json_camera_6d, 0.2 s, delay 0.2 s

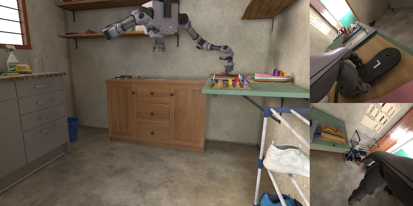R 24 -369 1423, 0 98 22, 56 18 -81, 96, tips 15 -12 123, 26 105 124, 5 106 125, -16 106 122, -40 102 103. L 673 -270 1913, 0 98 20, 28 -19 94, 61, tips 15 -7 124, 24 -81 125, 5 -87 125, -11 -40 62, -27 -38 56. Base. Camera 1049, 0 -98 -22
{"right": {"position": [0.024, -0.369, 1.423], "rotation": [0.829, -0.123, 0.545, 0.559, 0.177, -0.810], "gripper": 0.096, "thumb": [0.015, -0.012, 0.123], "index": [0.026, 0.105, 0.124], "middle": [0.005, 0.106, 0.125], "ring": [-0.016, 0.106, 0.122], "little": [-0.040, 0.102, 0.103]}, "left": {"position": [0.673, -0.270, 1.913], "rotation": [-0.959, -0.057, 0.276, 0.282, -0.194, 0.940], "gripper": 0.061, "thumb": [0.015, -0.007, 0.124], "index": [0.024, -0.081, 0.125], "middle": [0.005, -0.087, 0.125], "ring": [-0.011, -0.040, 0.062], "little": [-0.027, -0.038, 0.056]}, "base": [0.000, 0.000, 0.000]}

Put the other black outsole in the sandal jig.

{"right": {"position": [0.025, -0.369, 1.423], "rotation": [0.829, -0.124, 0.545, 0.559, 0.176, -0.810], "gripper": 0.096, "thumb": [0.015, -0.012, 0.123], "index": [0.026, 0.105, 0.124], "middle": [0.005, 0.106, 0.125], "ring": [-0.016, 0.106, 0.122], "little": [-0.040, 0.102, 0.103]}, "left": {"position": [0.659, -0.312, 1.857], "rotation": [-0.959, -0.057, 0.277, 0.283, -0.193, 0.940], "gripper": 0.046, "thumb": [0.016, -0.024, 0.123], "index": [0.023, -0.073, 0.124], "middle": [0.005, -0.078, 0.124], "ring": [-0.011, -0.040, 0.058], "little": [-0.027, -0.039, 0.054]}, "base": [0.000, 0.000, 0.000]}
